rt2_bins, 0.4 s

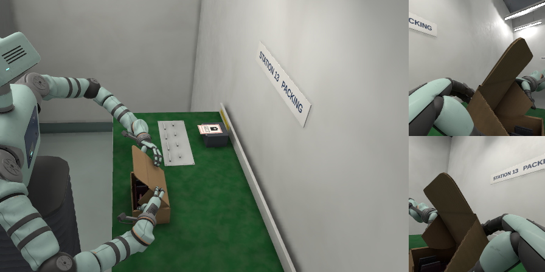R 471 -103 138, -13 84 -53, 73 44 52, 81, tips 13 -11 103, 18 89 104, 3 90 105. L 480 76 147, -18 -83 -53, -74 46 -48, 69, tips 13 2 105, 18 -80 105, 3 -80 105. Base. Camera 399 -1019 1123, 21 78 -59, 98 -19 11

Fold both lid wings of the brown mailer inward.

0 126 126 124 148 128 95 0 128 128 128 128 128 128 128 128 128 134 149 133 129 121 132 39 128 128 128 128 128 128 128 128 128 128 128 128
